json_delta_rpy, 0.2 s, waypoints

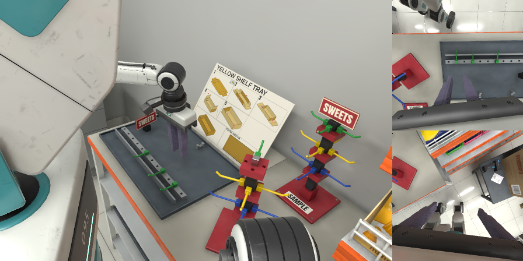R 334 -133 276, 0 0 -100, -17 -98 0, 128. L 331 455 174, 9 6 -99, -56 83 0, 30. Base. Camera 239 -263 763, 16 80 -58, 99 -17 4

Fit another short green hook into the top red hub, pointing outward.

{"right": {"position": {"x": 0.3, "y": -0.2, "z": -0.1}, "rotation": {"roll": -0.1, "pitch": -0.1, "yaw": 0.0}}, "left": {"position": {"x": -30.1, "y": 31.7, "z": -45.1}, "rotation": {"roll": 2.6, "pitch": -3.9, "yaw": -4.1}}, "base": {"forward": -0.1, "left": -0.1, "turn_left": 0.0}}
